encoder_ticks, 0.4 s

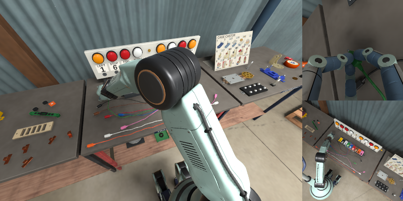R joints -28 29 93 58 -3 115, 618 333 59, 67 35 -66, -55 -36 -75, 5, tips 0 -7 142, 12 4 145, -12 2 144. Torso joints 160. Base. Head -18 50. Camera 54 186 567, 61 -20 -76, -31 -95 0
1734,2383,3111,2703,2010,3353,5,0,-7,142,12,4,145,-12,2,144,160,0,0,2048,1840,2613

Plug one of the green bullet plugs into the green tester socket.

1827,2332,3072,2411,2250,3345,15,0,6,134,-18,-8,122,18,-7,123,160,0,0,2048,1841,2613
